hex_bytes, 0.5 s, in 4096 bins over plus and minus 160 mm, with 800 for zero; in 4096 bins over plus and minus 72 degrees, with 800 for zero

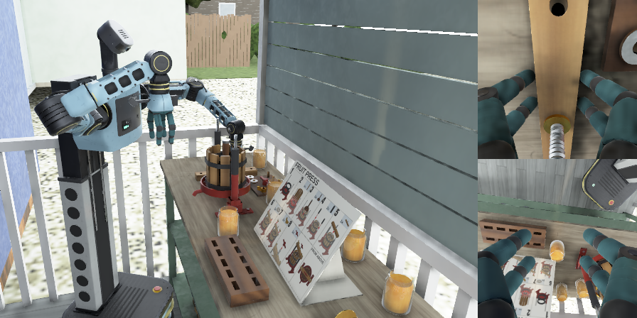R -225 353 1160, 0 100 0, -44 0 90, 57, tips 19 -37 131, 19 37 132, -19 36 131, -19 -36 131. L -3 718 1811, 0 100 0, 29 0 -96, 49, tips 19 32 131, 19 -33 131, -19 -33 131, -19 33 131. Base. Camera 742, 1 34 94, 100 -2 0

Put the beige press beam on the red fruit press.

8008008008008008007DC800800800800800800800800800800800800800800800800800800CD680062E735800A8169C800A8268F80058869B800800800
